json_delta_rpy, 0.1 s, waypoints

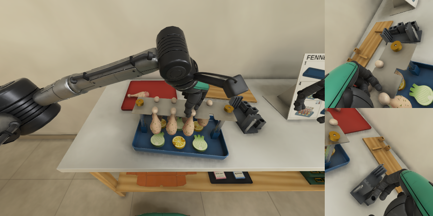R 386 -416 210, -1 0 -100, 94 33 -1, 35, tips 15 22 124, 23 72 125, 6 71 125, -10 40 66, -21 39 60. L 423 -97 181, 0 0 -100, -75 66 0, 19, tips 15 -23 124, 15 -69 125, 7 -45 65, -10 -41 57, -22 -41 52. Base. Head 0 34. Camera 160 0 443, 72 0 -69, 0 -100 0

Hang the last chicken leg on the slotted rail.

{"right": {"position": {"x": 0.4, "y": -0.2, "z": 0.0}, "rotation": {"roll": 0.0, "pitch": 0.1, "yaw": -0.3}, "grip": 0.37, "thumb": {"thumb_x": 0.0, "thumb_y": -0.8, "thumb_z": 0.1}, "middle": {"middle_x": 0.1, "middle_y": 0.3, "middle_z": 0.0}, "ring": {"ring_x": -0.1, "ring_y": -0.3, "ring_z": -0.6}, "little": {"little_x": 0.3, "little_y": -0.1, "little_z": 0.0}}, "left": {"position": {"x": 0.3, "y": -0.2, "z": 1.4}, "rotation": {"roll": 0.0, "pitch": 0.0, "yaw": -0.5}, "grip": 0.23, "thumb": {"thumb_x": 0.0, "thumb_y": 0.6, "thumb_z": 1.0}, "index": {"index_x": 0.0, "index_y": -2.9, "index_z": 0.0}, "middle": {"middle_x": -1.0, "middle_y": 0.1, "middle_z": 8.0}, "ring": {"ring_x": 0.0, "ring_y": 1.0, "ring_z": 5.0}, "little": {"little_x": 1.0, "little_y": 2.0, "little_z": 5.5}}, "base": {"forward": -0.4, "left": 0.1, "turn_left": 0.0}, "head": {"pan": -0.1, "tilt": 0.0}}
